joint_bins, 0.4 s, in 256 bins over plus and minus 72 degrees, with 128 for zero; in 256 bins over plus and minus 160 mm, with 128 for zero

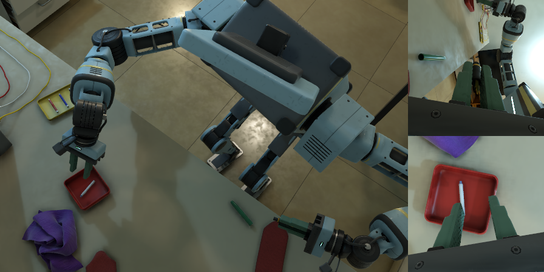R joints 116 35 -65 88 -114 84 28, 680 -184 72, 44 15 -88, 34 -94 2, 34. L joints -45 66 76 130 -17 50 161, 368 320 126, 39 -91 -17, -31 -30 90, 12. Torso joints 248. Base. Camera 760 298 1142, -36 -27 -89, -72 68 8

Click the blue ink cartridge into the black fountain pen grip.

125 151 136 130 154 131 75 80 128 128 128 128 128 128 128 1 128 128 128 128
